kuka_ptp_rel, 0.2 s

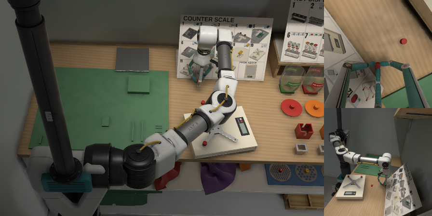R joints 84 51 -69 50 -104 92 60, 678 -472 806, 0 0 -100, -44 90 0, 12, tips 0 -14 198, 10 6 198, -10 6 198. Torso joints 257. Base. Camera -463 -222 2161, 59 -5 -81, -2 -100 5

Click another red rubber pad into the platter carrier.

PTP_REL {A1 1.11, A2 -0.01, A3 0.06, A4 0.04, A5 -0.11, A6 1.17, A7 0.04}
GRIP(0.5)
